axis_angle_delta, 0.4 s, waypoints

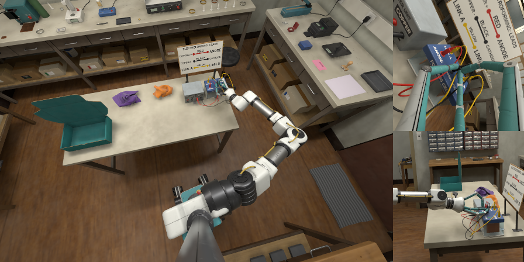R 749 -472 950, 96 9 -28, 22 -85 48, 9, tips 0 -7 199, 12 7 167, -7 10 200. Base. Camera 83 -32 1820, 37 -15 -92, -38 -93 0

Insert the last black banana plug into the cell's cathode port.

position: 0.0 -0.1 -0.2; rotation: 0.00 1.00 0.03 2.6; gripper: 0.0; thumb: 0.0 0.9 -0.3; index: 0.0 0.0 0.0; middle: 1.2 -1.6 -0.7
base: 0.0 0.0 0.0
